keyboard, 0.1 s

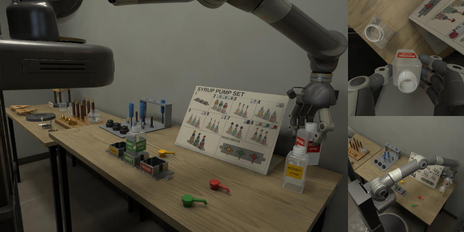R 461 228 742, 1 100 3, -7 -3 100, 52, tips 0 -37 175, 30 35 178, 0 38 178, -30 35 178. Base. Camera 381, 1 23 97, 100 -3 0

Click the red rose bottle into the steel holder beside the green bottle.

> a2 r22 w1 e1 x15
